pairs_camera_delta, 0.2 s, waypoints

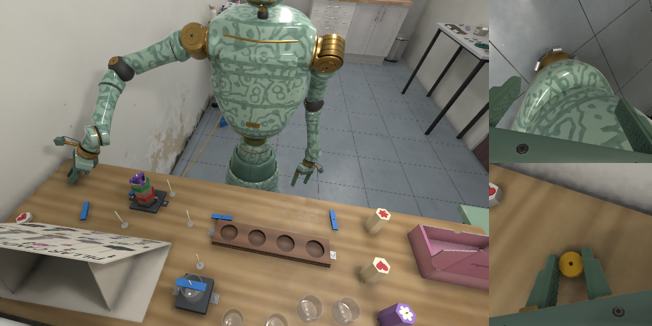R -645 54 841, -65 71 28, -46 -65 60, 26. L 327 119 1348, -27 87 41, -77 6 -64, 110. Base. Camera 1522, 3 -69 -72

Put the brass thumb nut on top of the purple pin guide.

R: position x=+0 y=-1 z=+0 rotation rx=+0.0 ry=-0.1 rz=-0.2 grip=-10 | base forward=+0 left=+0 turn_left=+0.0
